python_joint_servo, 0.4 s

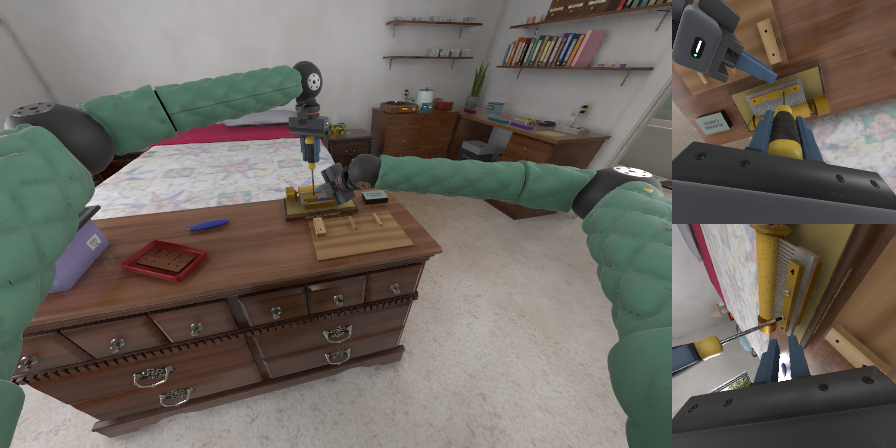R joints 92 45 -92 116 56 -43 -46, 803 -22 113, 60 56 -58, -42 -39 -82, 14. L joints 103 22 -89 81 101 -97 -143, 858 1 213, 0 0 -100, 39 92 0, 29. Torso joints 449. Base. Head -6 35. Camera 143 -9 461, 81 -8 -58, -10 -100 0
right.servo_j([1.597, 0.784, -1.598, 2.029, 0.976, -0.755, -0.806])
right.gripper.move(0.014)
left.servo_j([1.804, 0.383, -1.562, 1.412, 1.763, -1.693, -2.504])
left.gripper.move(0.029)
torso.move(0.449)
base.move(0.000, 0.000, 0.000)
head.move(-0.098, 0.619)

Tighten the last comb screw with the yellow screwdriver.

left.servo_j([1.808, 0.381, -1.560, 1.410, 1.766, -1.699, -2.445])
left.gripper.move(0.000)
